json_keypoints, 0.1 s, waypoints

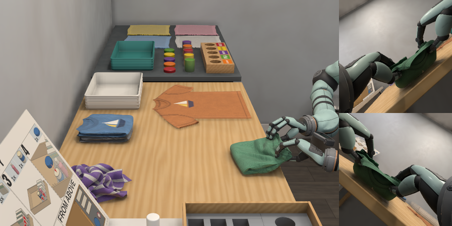R 502 -52 45, 77 32 -55, 55 12 83, 3, tips 14 34 103, 17 50 104, 3 50 105. L 502 54 45, 77 -32 -56, -55 13 -83, 2, tips 14 -36 102, 17 -51 105, 3 -50 104. Base. Camera 815 1176 662, 0 -92 -40, -100 0 0
{"right": {"points": [409.8, -90.1, 111.7, 495.7, -53.3, 35.5, 508.4, -50.4, 54.9], "thumb": [14.2, 34.3, 102.6], "index": [17.3, 50.3, 104.5], "middle": [3.4, 50.2, 104.6]}, "left": {"points": [409.5, 92.1, 111.8, 495.5, 55.3, 36.0, 507.6, 52.5, 54.2], "thumb": [14.1, -35.7, 102.2], "index": [17.2, -50.9, 105.1], "middle": [3.5, -49.7, 104.3]}, "base": [0.0, 0.0, 0.000]}

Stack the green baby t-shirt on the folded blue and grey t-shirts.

{"right": {"points": [426.5, -88.5, 137.9, 506.3, -53.5, 54.8, 518.7, -50.6, 70.2], "thumb": [14.2, 44.0, 98.8], "index": [16.9, 41.9, 101.5], "middle": [3.6, 48.4, 103.2]}, "left": {"points": [427.2, 91.0, 138.7, 506.8, 55.4, 55.7, 519.2, 52.6, 71.1], "thumb": [17.2, -62.6, 86.5], "index": [16.1, -28.6, 94.1], "middle": [3.7, -40.1, 100.1]}, "base": [0.4, 0.0, 0.000]}
